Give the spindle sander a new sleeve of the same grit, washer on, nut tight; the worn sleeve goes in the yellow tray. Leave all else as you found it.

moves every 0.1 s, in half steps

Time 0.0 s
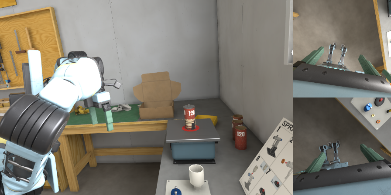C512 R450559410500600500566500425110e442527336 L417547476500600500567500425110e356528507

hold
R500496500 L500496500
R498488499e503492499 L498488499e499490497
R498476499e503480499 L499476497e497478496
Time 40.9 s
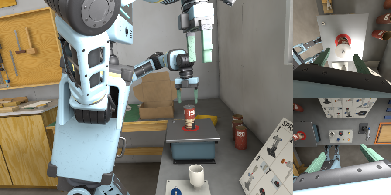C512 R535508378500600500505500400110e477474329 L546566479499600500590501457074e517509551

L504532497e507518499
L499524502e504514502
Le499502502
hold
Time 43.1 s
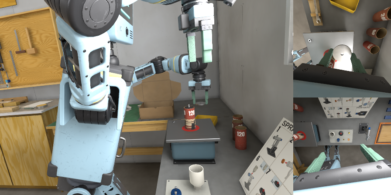C512 R535508378500600500505500400110e477474329 L568575497500600500590500457056e517516555

L529586523e509540500
L515588511e506538501
L503580504
L500558500
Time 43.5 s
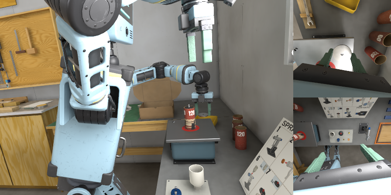C512 R535508378500600500505500400110e477474329 L571593499500600500590500457056e519524555

L499542497
L499534497
L500530500
L500516500
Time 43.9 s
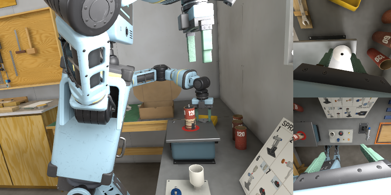C512 R535508378500600500505500400110e477474329 L571600499500600500590500457056e519528555

L500504500500500500516
hold
hold
hold
hold
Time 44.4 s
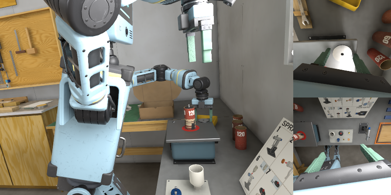C512 R534508378500600500505500400110e477474329 L570600499500600500590500457072e519529555

hold
L500474500
L499446497
L488420488500506500500
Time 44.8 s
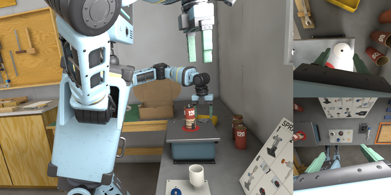C512 R535508378500600500505500400110e477474329 L570592498500600500590500457072e519526555

L469412477500512500500e493452501
L452414462500520500500e492448498
L440424450499526502500
L435430445499528502500
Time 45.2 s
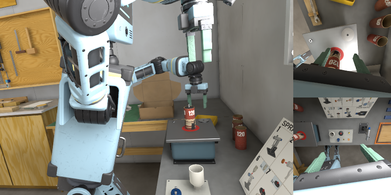C512 R534508378500600500505500400110e477474329 L559574489500600499582499443072e517516555

L435436445502528501500
L442452450500526500500
L449478458500522500500
L469516477
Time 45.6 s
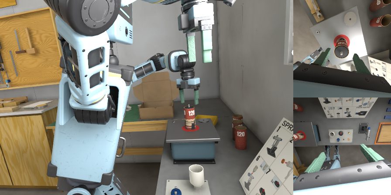C512 R534508378500600500505500400110e477474329 L547566479501600500571499429072e518511552

L491538491499504502500
L500532500
hold
hold
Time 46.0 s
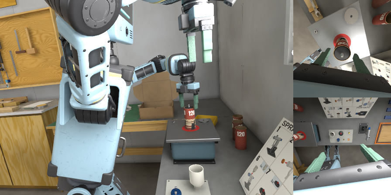C512 R535508378500600500505500400110e477474329 L547571479500600500570500429072e519514551

L500500500
hold
hold
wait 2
L500520500500500500497e501500498
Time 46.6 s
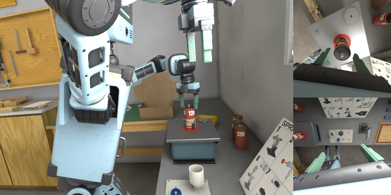C512 R535508378500600500505500400110e477474329 L547571479500600500570500429072e519514551

L500538500500500500496
L500546500
L500542500500500500497
L500526500
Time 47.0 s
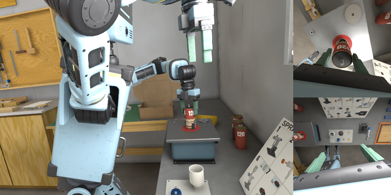C512 R535508378500600500505500400110e477474329 L547580479500600500570500429065e520517551

hold
hold
L500498500500500500497
L500500500500500500496
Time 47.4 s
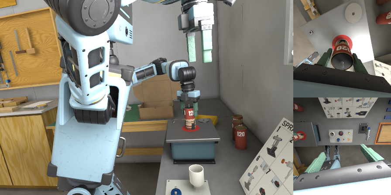C512 R534508378500600500505500400110e477474329 L547582479500600500570500429062e520518551

hold
L500500500500500500497
hold
L500500500500500500497
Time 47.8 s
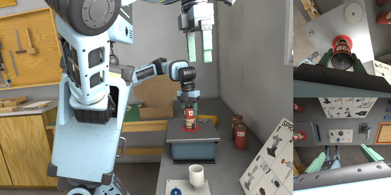C512 R535508378500600500505500400110e477474329 L547582479500600500570500429058e520518551

hold
L500500500500500500497
hold
hold
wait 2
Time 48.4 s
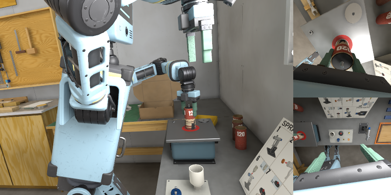C512 R535508378500600500505500400110e477474329 L547582479500600500570500429053e520518551

L500472500
L500442500
L500424500
L500420500
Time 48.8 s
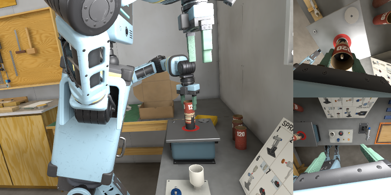C512 R534508378500600500505500400110e477474329 L547571479500600500570500429053e519513551

L500414500e489456495
L500414500e487454494
L500414500e488458492
L501416503500498500500
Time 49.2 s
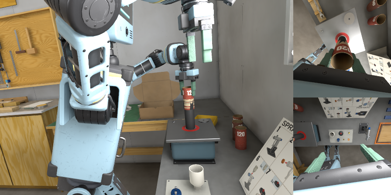C512 R534508378500600500505500400110e477474329 L547552479500600500570500429053e516504550

L506438516500494500500
L516460532500488500500
L525504554500478500500
L533542571500472500500
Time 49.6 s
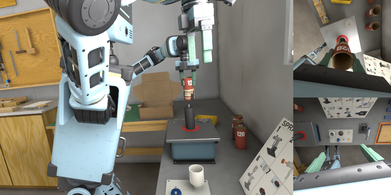C512 R534508378500600500505500400110e477474329 L550544486500600500577500436053e513502553

L536560579500470500500
L538560580500468500500e479532545
L537560577500468500500e479530539
L537562577502468501500e481532535
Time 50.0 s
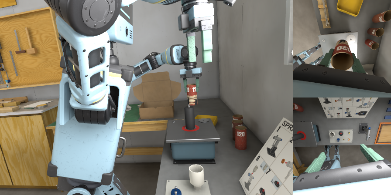C512 R535508378500600500505500400110e477474329 L558557503500600499590500456053e509510563

L537560577503470499500e485528528
L538562580501470498500
L536558579498470499500
L536560579500468500500
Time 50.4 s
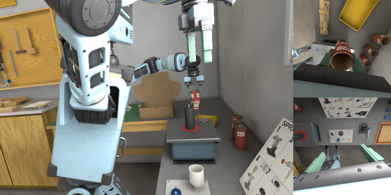C512 R535508378500600500505500400110e477474329 L566571520500600499597500478053e505517569

L537560577503468499500
L537558577500470500500
L537560577500470500500
L536560579501468498500e501522503
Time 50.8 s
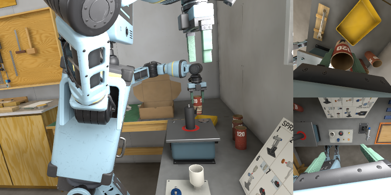C512 R535508378500600500505500400110e477474329 L574584537500600500600500501053e505524571

L536558579501468498500e505520498
L536558574500470500500
L526556557500478500500
L519544535501486498500
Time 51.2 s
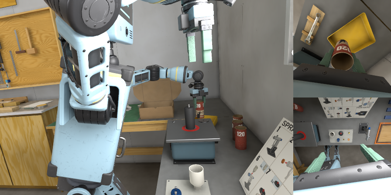C512 R535508378500600500505500400110e477474329 L581596553500600499597501523053e506529570

L509526518
hold
hold
hold
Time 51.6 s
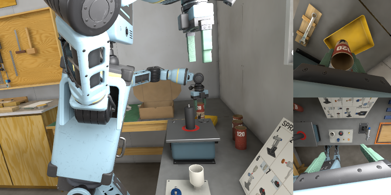C512 R534508378500600500505500400110e477474329 L582600555500600500597500525053e507531570

hold
L500526500
L500550500
L500560500
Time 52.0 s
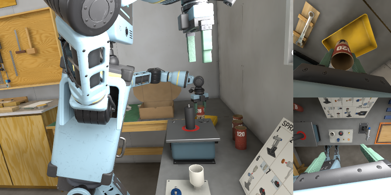C512 R535508378500600500505500400110e477474329 L582607555500600500597500525053e508534569

L500552500
L500544500
L500532500e505508494
L501516498
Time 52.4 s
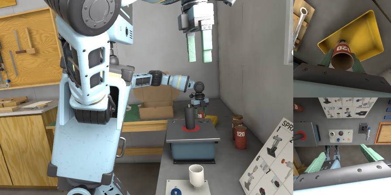C512 R534508378500600500505500400110e477474329 L582615555500600500597500525053e509538568

L500504500500500500519
hold
L500502500
hold
hold
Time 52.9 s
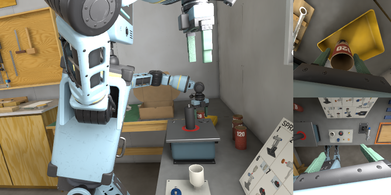C512 R535508378500600500505500400110e477474329 L582616555500600500597500525072e509538568

hold
hold
L500476500
L503452495
L511442468496498498500
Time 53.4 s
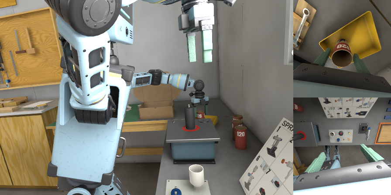C512 R535508378500600500505500400110e477474329 L583610555501600500597500525072e508535569

L521452437492496498500
L530468413487494499500
L535484402486494496503e533498463
L538492396485494495500e536498457
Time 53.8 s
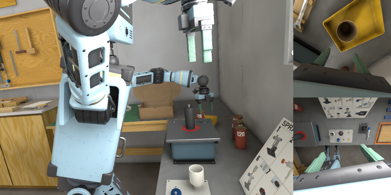C512 R535508378500600500505500400110e477474329 L588603537503600491596500529073e514534563

L538492396485494495500
L536492395486494496500
L538490396485494495500
L538492396485494495500
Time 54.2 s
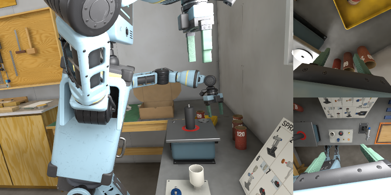C512 R534508378500600500505500400110e477474329 L597601515507598481594500533075e521535552

L538492396486494493500e530504441
L536490395486494493503
L537490398486494493500
L536492395486494493500
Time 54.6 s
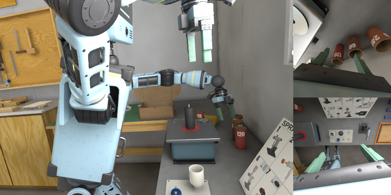C512 R534508378500600500505500400110e477474329 L605599492512595470593500538078e527537538

L538490396486494493500
L534492410487494494500
L529494425489494495500
L516494457
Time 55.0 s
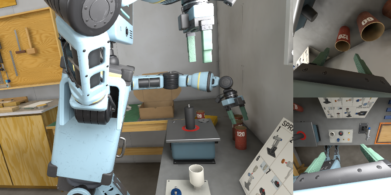C512 R535508378500600500505500400110e477474329 L612597472517591462591500542078e531540523

hold
L502500501
hold
hold
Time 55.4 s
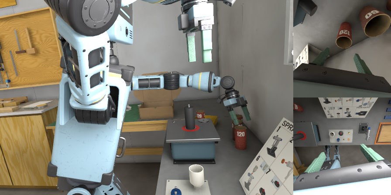C512 R534508378500600500505500400110e477474329 L613597470518591462591500542078e532540520

hold
hold
L499500502
hold
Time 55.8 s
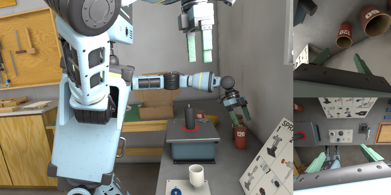C512 R534508378500600500505500400110e477474329 L613597470518591462591500542078e532540521

hold
L499522502
L498544504500500500497e498516499
L496558503e499524493
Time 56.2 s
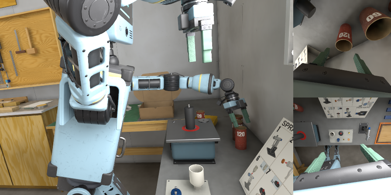C512 R534508378500600500505500400110e477474329 L612602471518591462591500542075e531542521

L499558502500500500497
L500556500
L500550500500500500497
L500528500
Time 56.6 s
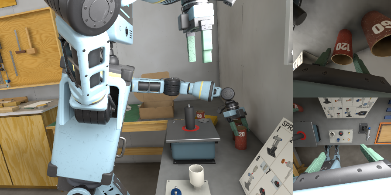C512 R535508378500600500505500400110e477474329 L612614471518591461591500542069e531548517

L500510500501500498497
L500500500
L500500500500500500497
hold
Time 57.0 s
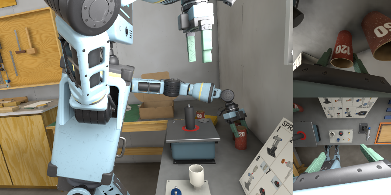C512 R534508378500600500505500400110e477474329 L612615471518591462591500542063e531549517

L500500500500500500497
hold
L502500501500500500497
hold
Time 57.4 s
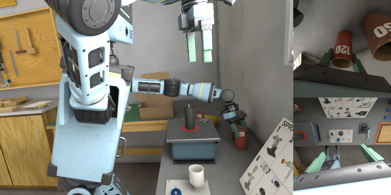C512 R534508378500600500505500400110e477474329 L612615471518591462591500542057e531549516

L498500499500500500497
hold
L502500501500500500497
hold
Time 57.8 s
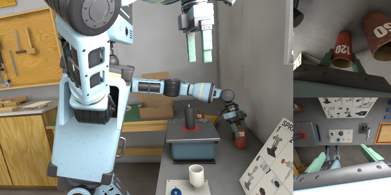C512 R534508378500600500505500400110e477474329 L612615471518591462591500542053e531549516

hold
hold
hold
L499472502
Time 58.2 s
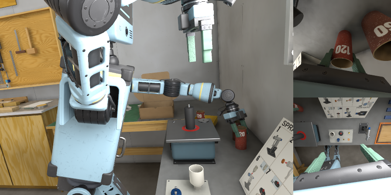C512 R535508378500600500505500400110e477474329 L612615471518591462591500542053e531549516

L500442500
L500416500
L496404500e502444528
L488396501e501436536
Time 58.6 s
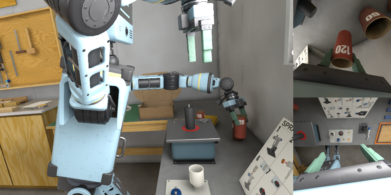C512 R534508378500600500505500400110e477474329 L612595471518591462591499542053e531540522

L477398502500504500500e496440542
L453410502499518502500e488450554
L434418504499530502500e483456560
L420430506500534500500e481464564
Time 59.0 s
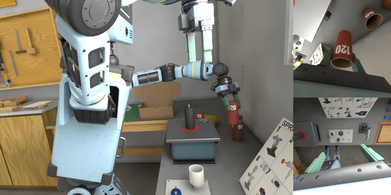C512 R535508378500600500505500400110e477474329 L601576472512591460596499528053e529528534

L415434506500534500500e475466561
L412436507499534502500e474470556
L411436507499534502500e475472548
L411438507499534502500e475474544
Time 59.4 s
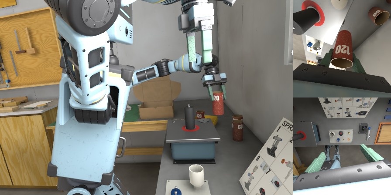C512 R534508378500600500505500400110e477474329 L581562473502591458600499504053e523521546

L413436506499534502500
L412436507499534502500
L412436507500534500500
L411436507500536500500
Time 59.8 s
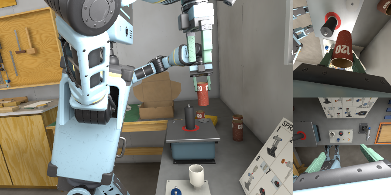C512 R535508378500600500505500400110e477474329 L562548475492591459598499479053e518516554

L412436507499534502500
L420452506499532502500e481476517
L431474505499528502500e483484516
L459508503501516503500e491504514
